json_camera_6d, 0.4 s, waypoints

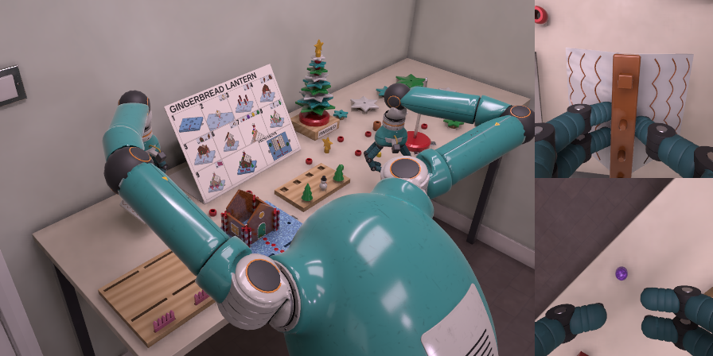R 344 -25 1510, -1 81 58, -100 1 -3, 24, tips 0 -21 130, 12 20 130, -12 20 130. L -311 13 1370, 1 79 61, -68 45 -57, 12, tips 0 15 145, 12 -15 146, -12 -15 146. Base. Camera 937, 0 -82 -58
{"right": {"position": [0.344, -0.025, 1.510], "rotation": [0.033, 0.582, -0.813, -0.999, 0.014, -0.031], "gripper": 0.024, "thumb": [0.000, -0.021, 0.130], "index": [0.012, 0.020, 0.130], "middle": [-0.012, 0.020, 0.130]}, "left": {"position": [-0.311, 0.013, 1.370], "rotation": [0.729, 0.412, -0.547, -0.684, 0.454, -0.570], "gripper": 0.012, "thumb": [0.000, 0.015, 0.145], "index": [0.012, -0.015, 0.146], "middle": [-0.012, -0.015, 0.146]}, "base": [0.000, 0.000, 0.000]}

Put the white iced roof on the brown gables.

{"right": {"position": [0.344, -0.025, 1.510], "rotation": [0.033, 0.582, -0.813, -0.999, 0.014, -0.031], "gripper": 0.024, "thumb": [0.000, -0.021, 0.130], "index": [0.012, 0.020, 0.130], "middle": [-0.012, 0.020, 0.130]}, "left": {"position": [-0.282, -0.039, 1.325], "rotation": [0.464, 0.524, -0.714, -0.885, 0.297, -0.358], "gripper": 0.000, "thumb": [0.000, -0.006, 0.135], "index": [0.012, 0.001, 0.140], "middle": [-0.012, 0.000, 0.139]}, "base": [0.000, 0.000, 0.000]}
